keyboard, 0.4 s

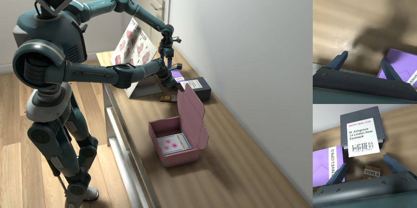R 147 935 1316, 56 81 20, 33 0 -94, 105. L 88 938 1577, -1 100 1, 35 1 -94, 98. Base. Camera 989, 2 62 79, 100 -4 0

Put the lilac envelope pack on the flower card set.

R> d9 r58 s5 z2 L> d9 r57 s5 z2
